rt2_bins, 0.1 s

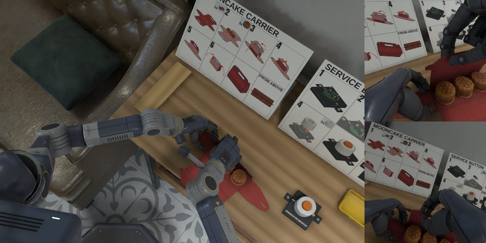R 564 6 113, 27 32 -91, 96 -6 26, 2, tips 16 48 119, 23 65 124, 6 65 123, -10 40 64, -21 39 57. L 574 61 19, 7 -56 -83, -99 4 -11, 32, tips 15 -24 124, 24 -70 125, 7 -71 125, -10 -40 66, -22 -40 60. Base. Camera 202 -188 1291, 26 26 -93, 73 -69 1

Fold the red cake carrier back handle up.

0 128 128 128 128 128 128 255 128 128 128 128 127 128 128 127 128 128 128 127 128 129 127 128 128 128 128 128 128 163 128 128 128 128 128 128 128 128 128 128 128 128 128 128 128 128 128 128
